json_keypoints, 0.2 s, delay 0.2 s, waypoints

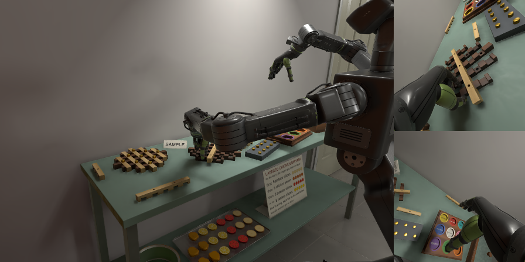R 464 -103 328, 0 0 -100, 100 0 0, 96, tips 15 -12 123, 21 106 124, 4 106 125, -13 107 122, -28 104 102. L 510 322 26, 1 0 -100, -61 79 0, 14, tips 15 -26 125, 15 -66 125, 6 -44 74, -10 -40 66, -22 -39 59. Base. Camera -297 968 484, 76 -57 -32, -60 -80 0
{"right": {"points": [463.3, -102.9, 447.9, 405.8, -103.2, 327.6, 521.8, -103.2, 328.2], "thumb": [15.0, -12.0, 123.1], "index": [21.1, 105.6, 124.2], "middle": [4.0, 106.3, 125.3], "ring": [-12.5, 106.7, 121.6], "little": [-28.1, 104.4, 102.2]}, "left": {"points": [509.1, 321.3, 146.0, 499.4, 334.9, 26.0, 520.0, 308.5, 26.0], "thumb": [14.6, -26.2, 124.6], "index": [15.4, -66.0, 125.4], "middle": [6.2, -43.5, 73.9], "ring": [-9.8, -40.3, 65.9], "little": [-21.5, -39.5, 59.3]}, "base": [0.0, 0.0, 0.000]}

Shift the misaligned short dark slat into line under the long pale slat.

{"right": {"points": [462.6, -102.4, 448.5, 404.5, -102.5, 328.6, 520.5, -102.5, 328.5], "thumb": [14.9, -12.0, 123.1]}, "left": {"points": [509.0, 321.2, 145.6, 501.7, 331.8, 25.6, 517.5, 311.6, 25.6], "thumb": [14.6, -32.2, 124.5], "index": [15.4, -61.2, 125.4], "middle": [6.3, -43.4, 73.9], "ring": [-9.8, -39.5, 65.2], "little": [-21.4, -39.5, 59.6]}, "base": [0.0, 0.3, 0.001]}
